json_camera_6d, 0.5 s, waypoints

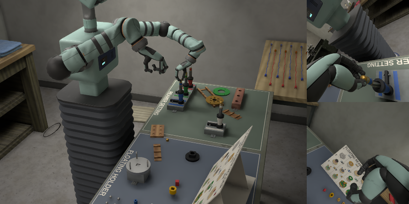R 9 -107 1338, 4 87 49, 94 14 -32, 14, tips 14 21 91, 14 58 92, 5 36 62. L 158 -131 2006, 3 87 49, 92 -21 32, 5, tips 12 -30 104, 21 -49 106, 5 -47 105. Base. Camera 1952, -3 -87 -49
{"right": {"position": [0.009, -0.107, 1.338], "rotation": [0.347, -0.469, 0.812, 0.937, 0.140, -0.319], "gripper": 0.014, "thumb": [0.014, 0.021, 0.091], "index": [0.014, 0.058, 0.092], "middle": [0.005, 0.036, 0.062]}, "left": {"position": [0.158, -0.131, 2.006], "rotation": [-0.383, -0.440, 0.813, 0.923, -0.214, 0.319], "gripper": 0.005, "thumb": [0.012, -0.030, 0.104], "index": [0.021, -0.049, 0.106], "middle": [0.005, -0.047, 0.105]}, "base": [0.000, 0.000, 0.000]}

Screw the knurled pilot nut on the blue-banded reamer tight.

{"right": {"position": [0.010, -0.107, 1.338], "rotation": [0.347, -0.468, 0.813, 0.937, 0.140, -0.319], "gripper": 0.014, "thumb": [0.014, 0.020, 0.091], "index": [0.014, 0.058, 0.092], "middle": [0.005, 0.036, 0.062]}, "left": {"position": [0.159, -0.131, 2.006], "rotation": [-0.714, -0.323, 0.621, 0.699, -0.369, 0.612], "gripper": 0.000, "thumb": [0.013, -0.034, 0.103], "index": [0.020, -0.046, 0.105], "middle": [0.005, -0.045, 0.104]}, "base": [0.000, 0.000, 0.000]}
